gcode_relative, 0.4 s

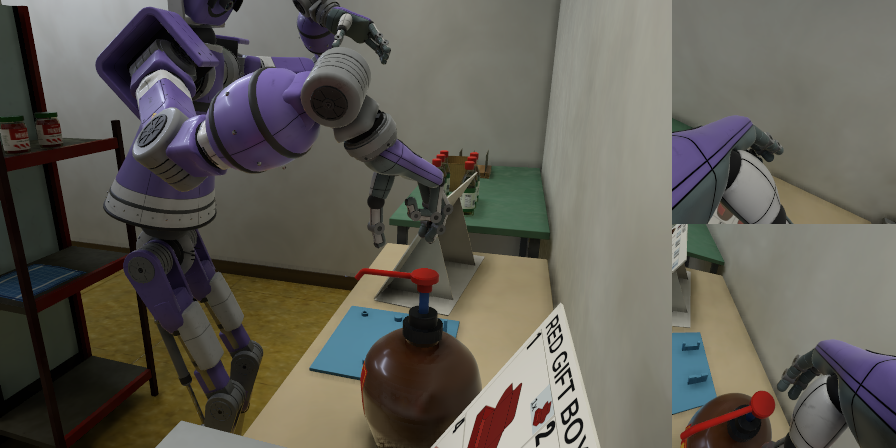R 483 -515 354, -2 3 -100, 89 46 0, 56, tips 15 11 124, 24 82 125, 6 82 125, -10 40 66. L 398 31 607, 14 -77 -63, -96 -27 11, 96, tips 15 12 123, 21 -106 124, 4 -106 125, -13 -107 122. Base. Camera 457 -1159 572, -10 95 -30, 100 10 -1

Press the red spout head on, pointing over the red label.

T1 G91 G1 X-36.5 Y-27.6 Z15.1 A0.0 B0.2 C0.4 S55.7
